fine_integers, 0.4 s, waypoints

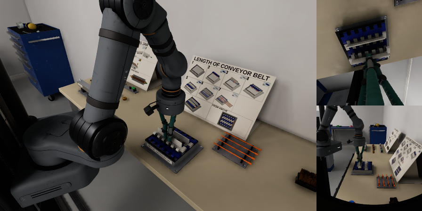R 428 28 85, -1 2 -100, 79 -61 -2, 9. Base. Camera 188 -461 589, 31 78 -55, 93 -38 -1
42830,2768,8524,-28016,-13821,-18,855,0,0,0

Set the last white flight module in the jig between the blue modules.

42720,3028,8324,-28015,-13835,-49,3,0,7,2
